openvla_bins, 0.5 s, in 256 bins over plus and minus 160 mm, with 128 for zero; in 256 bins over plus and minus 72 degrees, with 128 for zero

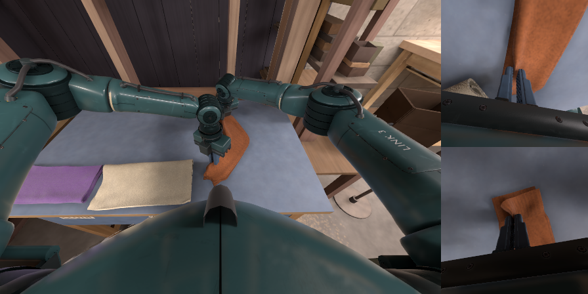R 6 -145 686, -8 27 96, 93 -32 16, 4. L -22 46 525, 4 67 74, 84 38 -39, 9. Base. Head 0 50. Camera 1242, 0 -64 -77

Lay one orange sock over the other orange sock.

128 128 128 128 128 128 61 128 128 128 128 128 128 61 128 128 128 128 128
